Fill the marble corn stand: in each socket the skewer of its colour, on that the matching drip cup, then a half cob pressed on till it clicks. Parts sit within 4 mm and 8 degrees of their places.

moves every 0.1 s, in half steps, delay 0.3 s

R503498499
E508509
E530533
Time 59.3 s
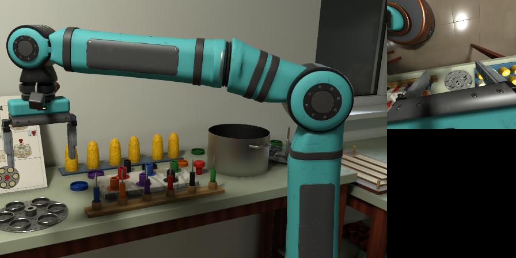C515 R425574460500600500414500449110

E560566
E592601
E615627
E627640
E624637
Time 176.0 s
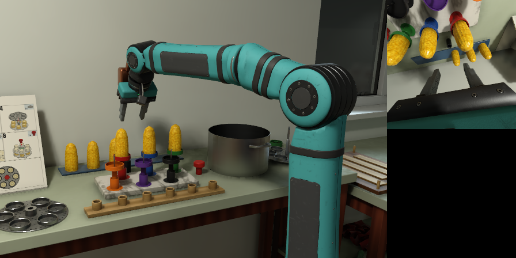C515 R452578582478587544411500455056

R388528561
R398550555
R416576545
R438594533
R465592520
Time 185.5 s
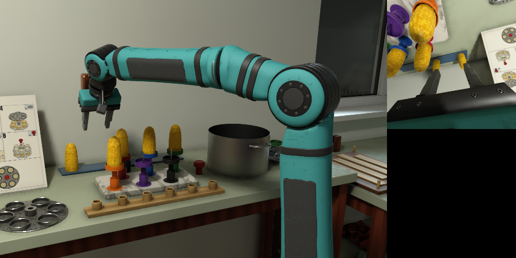C515 R428581564478587544411500455057

R413534599
R420554591
R431570577
R452574554
R473566531
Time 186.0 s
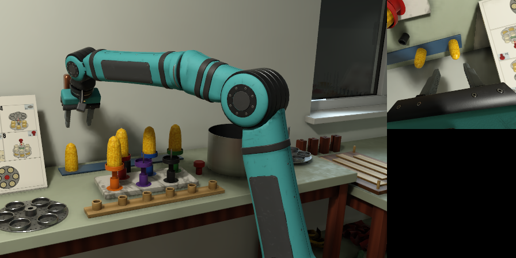C515 R409585584478587544411500455057

R489542512
R498522504
R502506501
hold
hold
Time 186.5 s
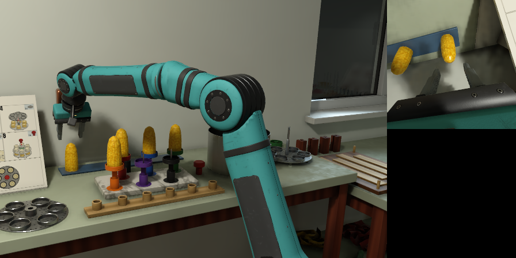C515 R401598593478587544411500455057

hold
R503518499
R503542499
R503568499
R502580501
R503572499
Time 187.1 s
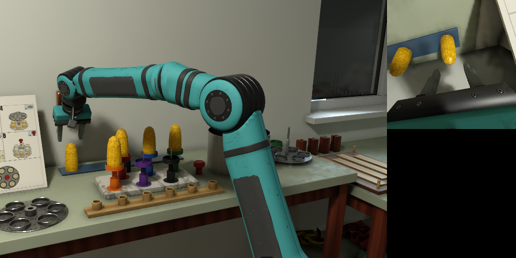C515 R401600593477587544411500454057

R503556499
R503532499
R503516499500500500474
R503504499
R503500499
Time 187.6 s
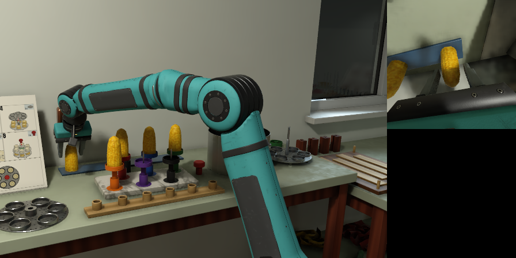C515 R401614593477587545411500454057

hold
R503494499
R503476499
R505452498
R509414496
R515384492
